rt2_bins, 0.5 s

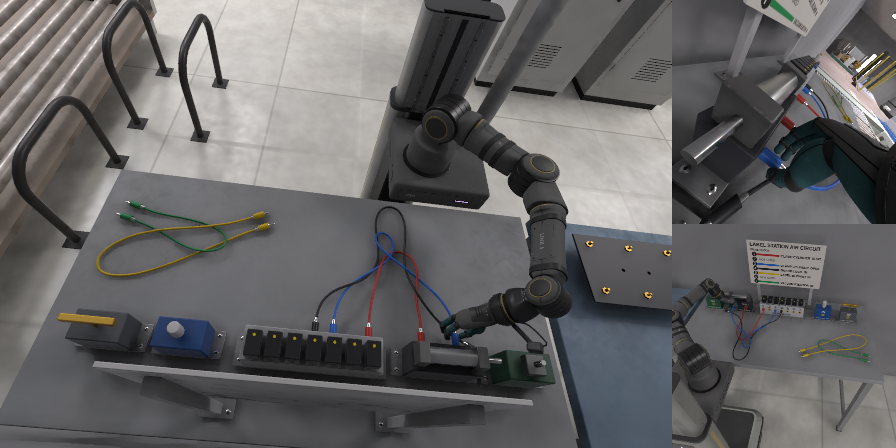R 589 32 55, 14 0 -99, -2 -100 0, 19, tips 13 25 104, 20 57 105, 5 57 105. Base. Camera 806 -312 825, -52 6 -85, -7 99 11

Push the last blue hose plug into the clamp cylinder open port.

0 130 128 127 128 128 128 185 127 123 129 128 128 128 128 129 128 128 128 128
